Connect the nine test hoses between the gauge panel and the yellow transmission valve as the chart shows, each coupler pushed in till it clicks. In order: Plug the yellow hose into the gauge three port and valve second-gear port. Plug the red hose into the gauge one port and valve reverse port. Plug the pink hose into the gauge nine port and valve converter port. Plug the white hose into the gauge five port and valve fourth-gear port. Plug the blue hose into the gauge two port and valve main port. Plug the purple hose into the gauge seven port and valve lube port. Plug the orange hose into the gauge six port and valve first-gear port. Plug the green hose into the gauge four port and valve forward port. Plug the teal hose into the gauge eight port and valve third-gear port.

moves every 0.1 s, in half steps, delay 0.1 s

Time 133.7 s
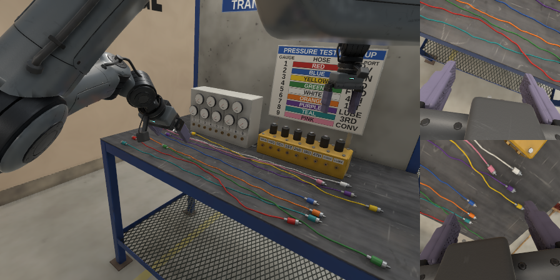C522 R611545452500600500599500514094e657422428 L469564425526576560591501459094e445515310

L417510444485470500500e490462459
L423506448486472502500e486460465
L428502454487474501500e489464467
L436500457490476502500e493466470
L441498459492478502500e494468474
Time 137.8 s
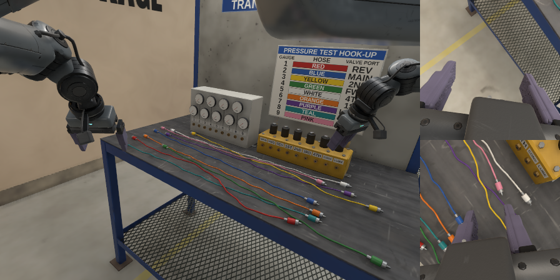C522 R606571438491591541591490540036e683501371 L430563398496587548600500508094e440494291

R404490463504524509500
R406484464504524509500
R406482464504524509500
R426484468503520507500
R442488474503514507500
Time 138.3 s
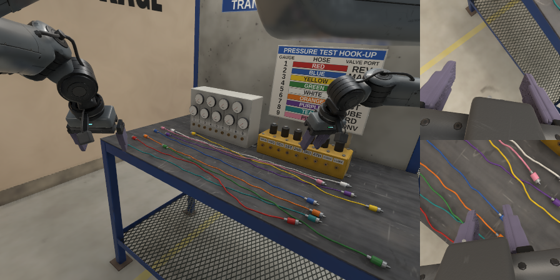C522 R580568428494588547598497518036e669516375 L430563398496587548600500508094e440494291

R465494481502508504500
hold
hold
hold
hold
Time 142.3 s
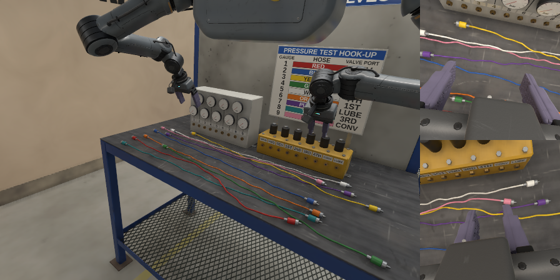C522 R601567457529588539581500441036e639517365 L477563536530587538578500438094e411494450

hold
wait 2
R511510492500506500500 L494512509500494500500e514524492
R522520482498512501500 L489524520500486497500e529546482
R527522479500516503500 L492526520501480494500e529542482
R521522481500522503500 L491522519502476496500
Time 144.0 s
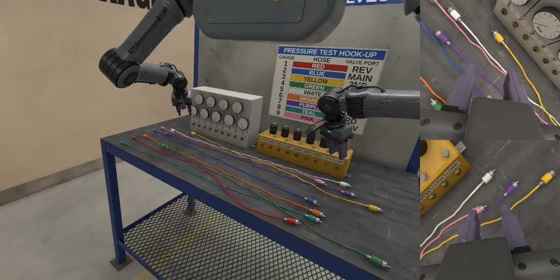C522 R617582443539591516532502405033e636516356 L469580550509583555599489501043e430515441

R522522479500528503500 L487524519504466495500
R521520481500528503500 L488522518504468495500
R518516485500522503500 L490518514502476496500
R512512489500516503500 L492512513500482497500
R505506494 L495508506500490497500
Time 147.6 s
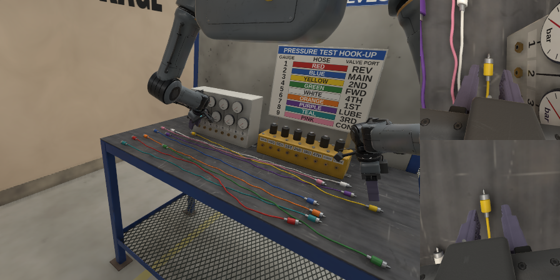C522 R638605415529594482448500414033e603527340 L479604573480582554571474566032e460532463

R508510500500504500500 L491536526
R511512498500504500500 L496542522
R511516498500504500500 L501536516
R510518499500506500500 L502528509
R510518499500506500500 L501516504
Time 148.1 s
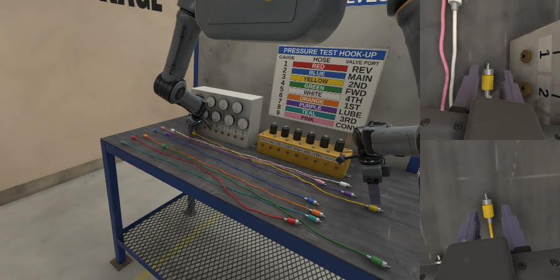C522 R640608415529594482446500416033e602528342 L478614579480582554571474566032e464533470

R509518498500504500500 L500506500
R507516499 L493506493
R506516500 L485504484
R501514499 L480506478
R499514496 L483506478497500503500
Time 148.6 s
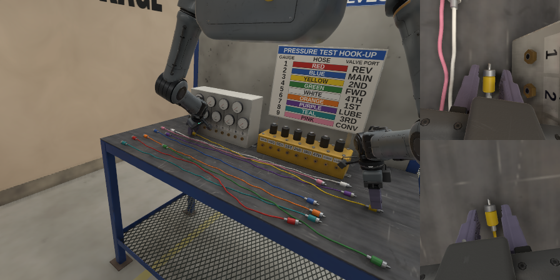C522 R642613415528594481443500418033e602529345 L477615578480582554571474565032e464533470

R500510497 L489508485488500511500
R501510499 L495510491481500520500
R500510500 L496508493477500526500
R499510499 L496506493476500524500
R499508499 L499502496485498513500
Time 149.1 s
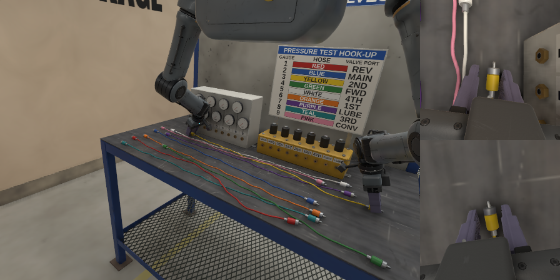C522 R643616415528594481443500418033e602530346 L475617576470584545573491567032e464532474

R500504500 L500500500496498504500
L500500500499500501500
hold
hold
R500500500500500500467 L500500500500500500468
hold
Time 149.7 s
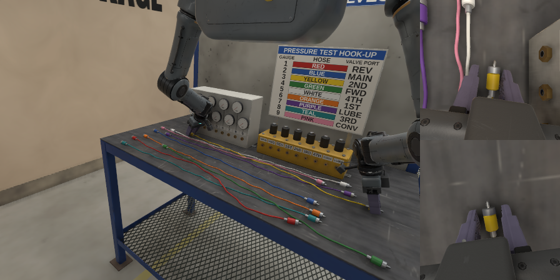C522 R642618415528594481443500418033e602530346 L475617575464585539573500568032e465532478

hold
hold
hold
hold
hold
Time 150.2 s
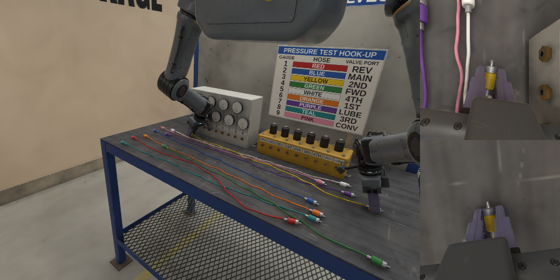C522 R642618415528594481443500418016e602530346 L475617575464585539573500568016e465532478

hold
R500496500 L501498499
R494476505 L502486493500504500500
R487452512 L504474486500508500500
R473444527500490500500 L503474489500516500500
R464448541500478500500 L505480493500524500500e466490477
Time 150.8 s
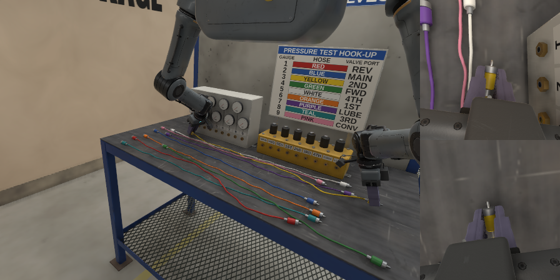C522 R640610417528594481444500417016e602529345 L475613573466585540576500565016e462531476

R464460546500470500500 L504482496500530500500
R465474545500466500500 L505484493500530500500
R465484542500464500500 L505484493500530500500
R465490545500464500500 L506484495501532499500
R464492546500464500500 L506484495501530499500
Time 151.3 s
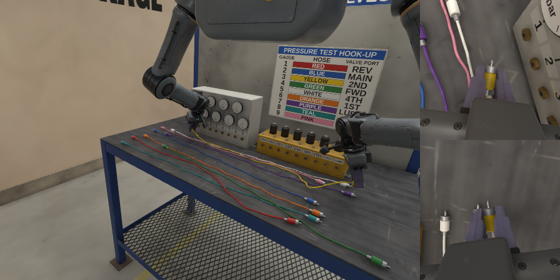C522 R630602429533594491472500404016e610527346 L477608572478585548591500541016e454529469

R464494546500464500500 L506486492500530500500
R464496546500464500500 L506486492500530500500
R461496546500464503500 L506486492499530499500
R461494546500464503500 L506484492499532499500
R461494546501464501500 L506486492500532500500e469480496
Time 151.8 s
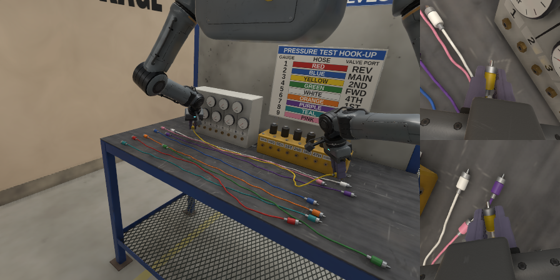C522 R620600442534594502507500400016e617527353 L478604569494585553599500512016e447525464

R464496546500464500500 L508486490500530500500e469478501
R464496546500464500500 L508486490500530500500
R461494546500464500500 L506486489500530500500
R459494545500464500500 L508486488500530500500
R461496546501464501500e506504537 L511488488500530500500
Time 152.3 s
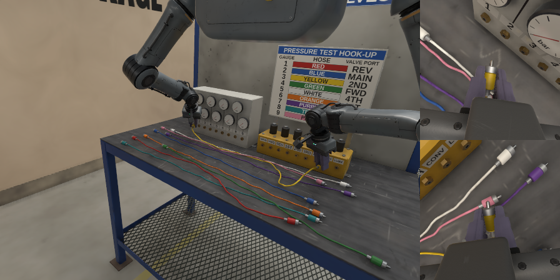C522 R609599454532594514541499409016e620528362 L480600566509585552599500483016e439520464

R461496546501464501500 L511490488500532500500
R464496546500464500500 L513498491499532499500
R459498547499464501500 L514506495499530499500
R459500553500464500500 L517510501500530500500
R460506557500468500500 L517512504500530500500
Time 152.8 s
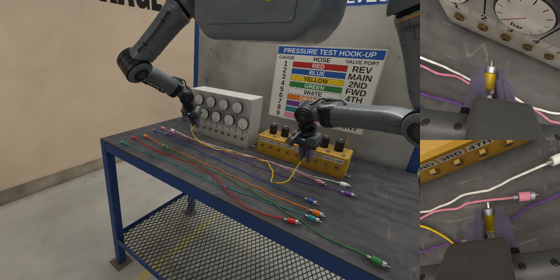C522 R598598467525594524570500429016e621529373 L484600564524585547589500455016e433515467

R467520568500480500500 L514518506500526500500
R473536572501492501500 L514522509500522500500
R491538556 L515524514500514500500
R505534536 L513526515
R508522515 L510518508
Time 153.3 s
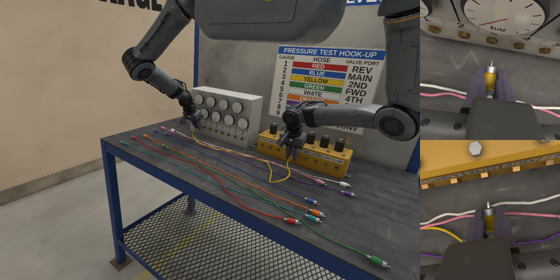C522 R592606484521594527579500438016e617530390 L488605567533585542579500438016e434515475

hold
hold
L499500499
L499500501
R507498505 L501500510
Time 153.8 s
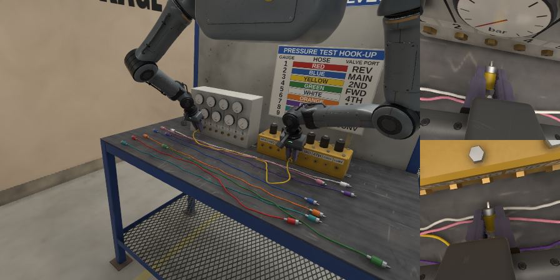C522 R592608485521594527579500438016e616530392 L489607567533585542579500438016e436516476

R515498511 L503498516
R518498514 L506496519
R515498514 L508498517
R513500515 L509500516
R512500516 L511500515
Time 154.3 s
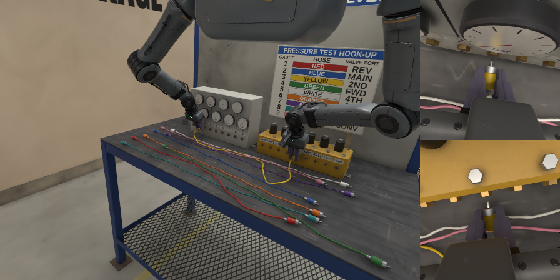C522 R596607488521594527579500438016e616530393 L490607572533585542579500438016e438516480

R511498515 L511498515
R515500516e503494516 L513496518
R517500522 L519498524
R520500525 L521498529
R524500530 L521496529
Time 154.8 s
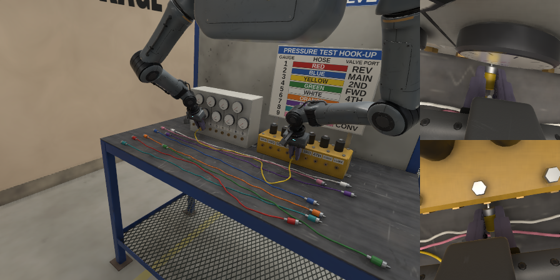C522 R597607490521594526579500438016e616529396 L492607573532585541579500438016e440517483

R523500528 L522494531
hold
R516498521 L519494524
R512498513 L511494515
R505498506 L503492506
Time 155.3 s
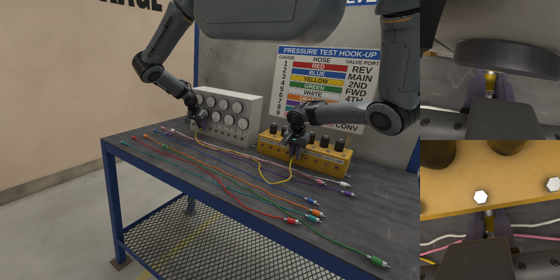C522 R598607491520594526579500438016e615529397 L493607574532586540579500438016e441517484

R500498500 L500492500
R497498494 L496492496
R497498494 L496494496
L496494496
hold
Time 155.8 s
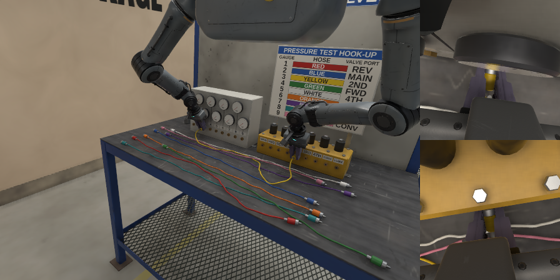C522 R598607491521594527579500438016e616529396 L493607574533585542579500438016e440517483

hold
R496498493499500499512 L496496496500500500512
hold
L495496494
hold
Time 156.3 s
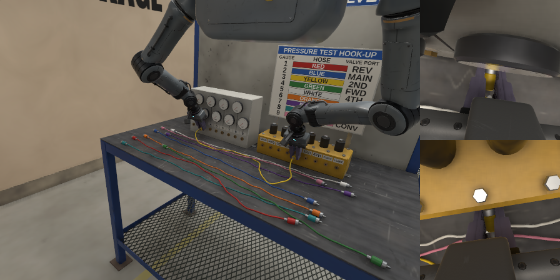C522 R598607491521594527579500438016e616529396 L493607574532585541579500438016e440517482

hold
hold
R499490496 L496488496
R492472485 L484468488
R481460466 L460458477500498500500
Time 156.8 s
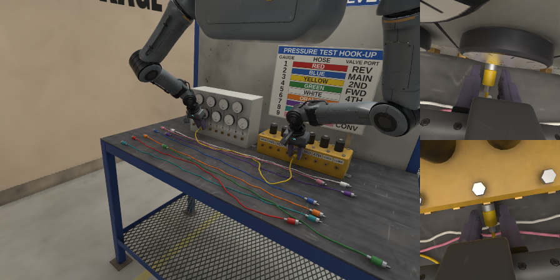C522 R597605489522594527579500438028e616529395 L491604573533585542579500438028e439516481

R470456446500502500500 L436456471500492500500
R468464429500510500500 L425466470500482500500
R469478423499522501500 L429482478500472500500
R473490425500530500500 L434494484500466500500
R473498428500532500500 L435498488500462500500
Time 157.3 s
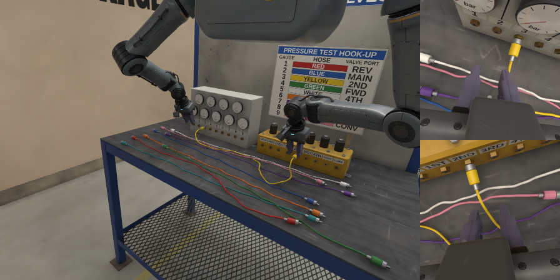C522 R589596473524594524571500430028e616531381 L474595566525585546588500452028e429510469

R475502431500534500500 L435502488500462500503
R474504429500534500500 L436504485500464500500
R477504429499534499503 L434504484500464500500
R477504429499534499500 L436504485500462500500
R474504429500534500500 L436504485501462501500
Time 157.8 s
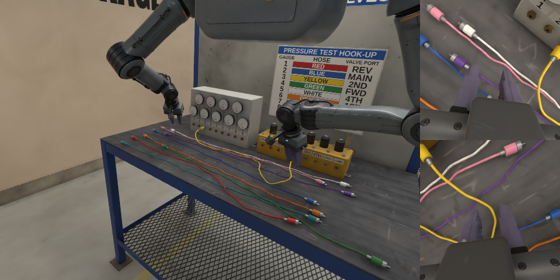C522 R583597453531594516545500411028e621529375 L455596562508585552599500486031e429511457

R474504429500532500500 L436504485501464501500
R474504429499532501500e499500484 L434506484500464500500e506502476
R475504431499534501500e497502481 L433504485500462500500
R473504431500534500500e498500486 L434504484500462500500
R474504429500534500500 L436504482500464500500
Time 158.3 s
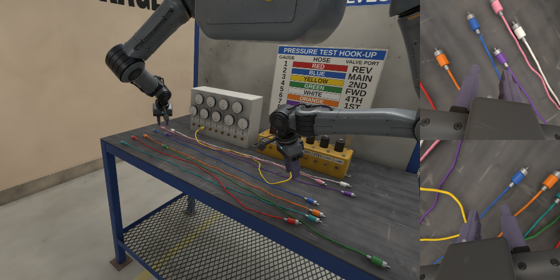C522 R575598433533594505514500401031e623528371 L437597558489585552598500522031e431512450

R474504429499534499500 L436504482500464500500
R471504429499534499500 L436504482500464500500
R471504429500532500500 L436504482501464501500
R474506429499532501500 L436506482499464501500
R474510426499532501500 L433508482499464501500
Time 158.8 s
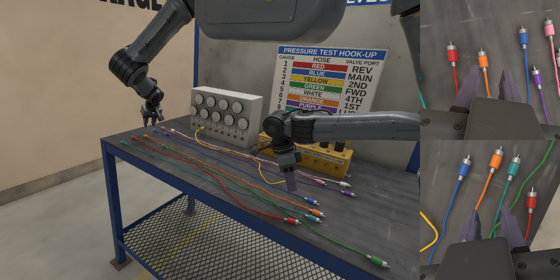C522 R568599413534594494482500402031e623527368 L419598553472585545584500554031e435515446

R470514425500528500500 L427510482500464500500
R474520432500518500500 L433518482500474500500
R483526451 L447528489501488501500
R492524473e500502508 L466524495e491496514
L487512498
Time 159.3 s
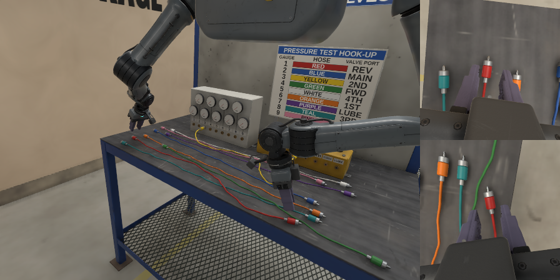C522 R562604396532594488465500406031e622527365 L402604549462585537570500572031e437518448

R500502500
hold
hold
R513514499 L495516507500498500500
R526530499 L492532515500496500500
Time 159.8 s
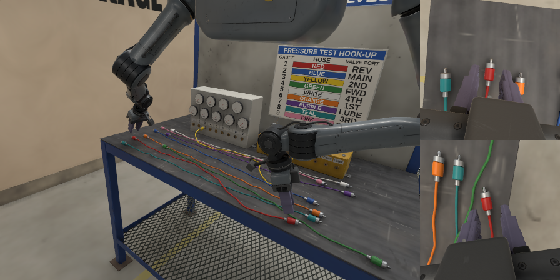C522 R562605396532594488465500406031e622528366 L401605549462585537570500572031e436517449

R527540497500502500500 L495540515500496500500
R521544497 L495540510
R511538498 L496536504500498500500
R506530500 L499528501
R501518501 L500516500
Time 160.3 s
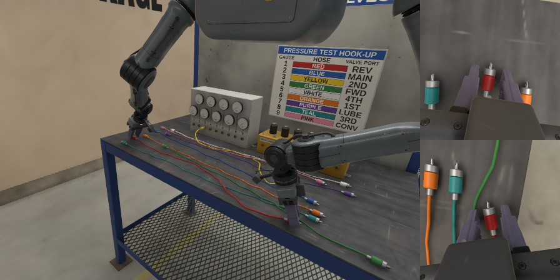C522 R567616395532594488465500406031e622527362 L400615551461585536568500574031e439520457

L500508503
R499502499
L500500500
hold
R500502500500500500469 L499500499500500500469
hold
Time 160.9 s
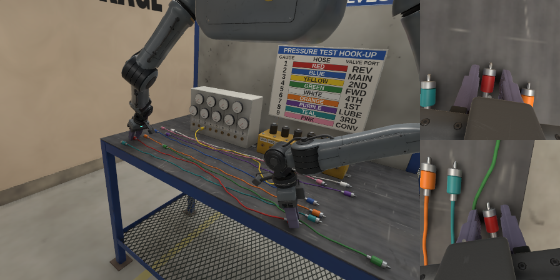C522 R567617395532594488465500407031e621527362 L400617552461585536568500574031e440521459

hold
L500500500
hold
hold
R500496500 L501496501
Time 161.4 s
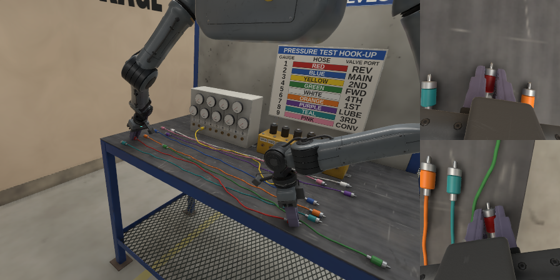C522 R567618395532594488465500407016e621528362 L400617552461585536568500574016e440521458

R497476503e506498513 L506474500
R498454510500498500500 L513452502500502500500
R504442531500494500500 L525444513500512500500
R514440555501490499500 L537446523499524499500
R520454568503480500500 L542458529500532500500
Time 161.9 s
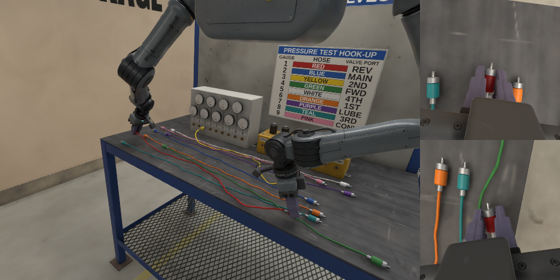C522 R567609398532594489467500406017e624526365 L403608553462585538571500571016e438519454

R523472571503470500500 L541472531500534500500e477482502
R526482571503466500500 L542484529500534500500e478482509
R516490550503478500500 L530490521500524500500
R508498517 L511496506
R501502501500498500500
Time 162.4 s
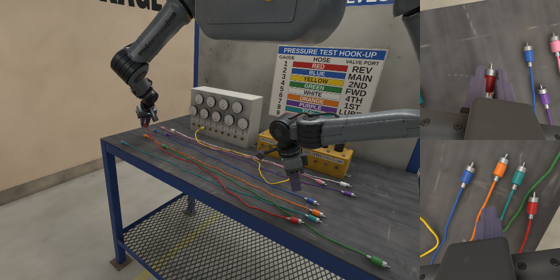C522 R573601416533594499489502401000e628525370 L414601560474585547588500548016e433515454

hold
R500500500
R495500488500504500510
R483498467499512499507
R473500446497522500532
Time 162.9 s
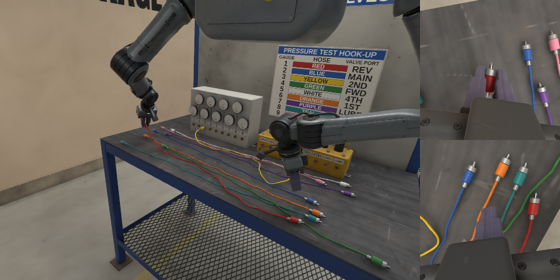C522 R573601415533594498489502401000e628525370 L414601560475585547588500548016e433515454

R468504432497530500500
R470512433497530500500
R477522451497522500500
R487522471499512499500
R495510488
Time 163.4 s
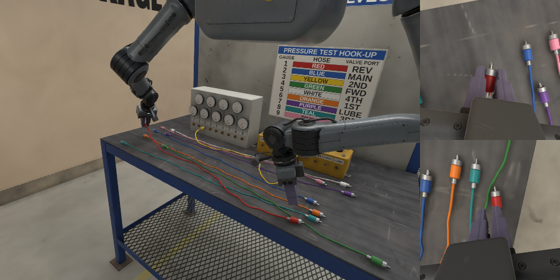C522 R566604400532594489466500406017e625527368 L414601560475585547588500548016e433515454

hold
hold
hold
hold
hold
R509516495504500499494
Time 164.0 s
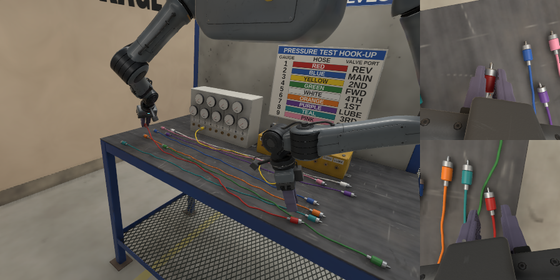C522 R565605398532594488464500407032e624527368 L414601560475585547588500548016e433515454

R516532491509502498500
R518540490509502498500
R513542494506500497500
R506538497504500499500
R501530499
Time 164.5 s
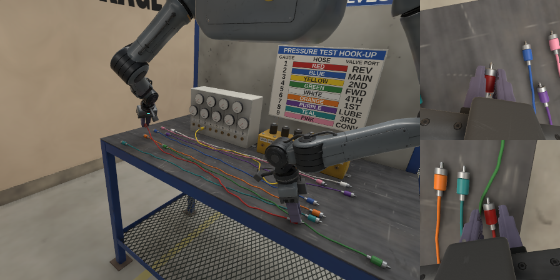C522 R569614396535594493464507407026e625526369 L414601560475585547588500548016e433515454

R501518499
R501506501
R501504501500500500474
hold
hold
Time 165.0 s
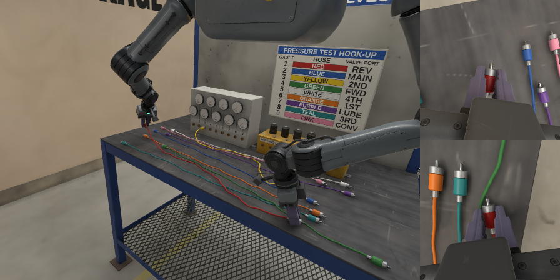C522 R569617397534594495463508407017e624527369 L414601560475585547588500548016e433515454

hold
R499500496 L503498500
R496478498 L516496509
R497454508497498500500e515494519 L533494522500502500500
R506438537500492500500e522490531 L544492531500510500500
R515438562500484500500e524486530 L545492532500520500500
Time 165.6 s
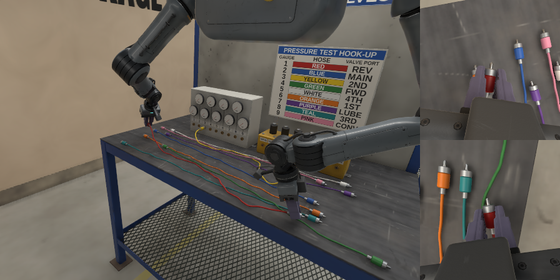C522 R568610398534594494465507407016e626526371 L419600563475585547589500546016e434516455

R522454572500476500500 L544494528500528500500
R523474573503468500500 L541496522500530500500
R526484574503464500500 L537494520500530500500
R527488578503464500500 L539496519499530499500
R526492576503464500500 L537496518499530499500
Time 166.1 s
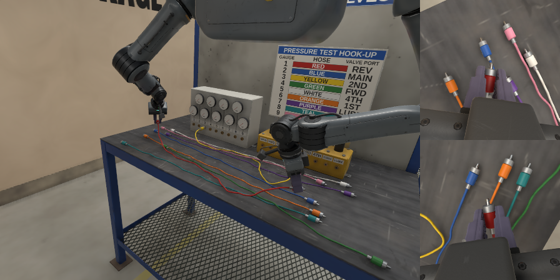C522 R575601418534594505492508401016e631523376 L430598570488585552598500521016e432514461

R524492578503464500500 L539494516500530500500
R521492578501464501500 L540494515500530500500
R516494577501464501500 L542496514500530500500
R511494579503464500500 L543496512500530500500
R505492584504464502500 L542496511500530500500
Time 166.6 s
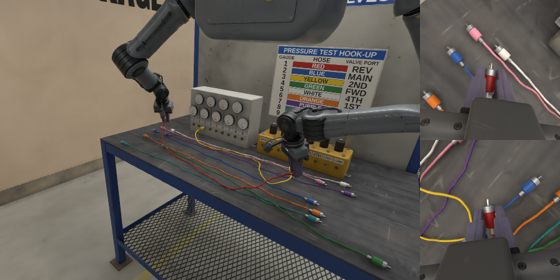C522 R580599440529594518526510404016e630523374 L441597574503585553600501492016e430512466

R500494581504466502500 L542496508499530499500
R493496579503466500500 L544496504499530499500
R487494581503464500500 L545496502501530499500
R484494581503464500500 L545498500501530499500
R480498577501464501500 L543502499500530500500
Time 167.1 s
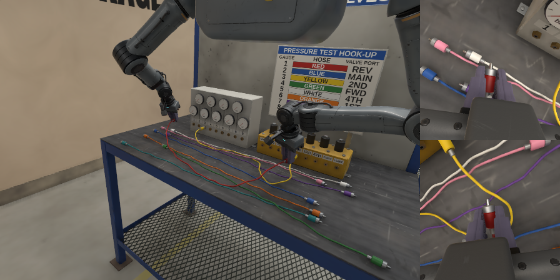C522 R579597463521594529557512419016e622528375 L454596576519585550593500464016e428509472

R477498580503464503500 L543506499500530500500
R477504585504468502500 L542510502500530500500
R481512590503476500500e468508566 L542516505500528500500
R491526589500486500500e469502573 L544526517500520500500
R500536578 L543538521
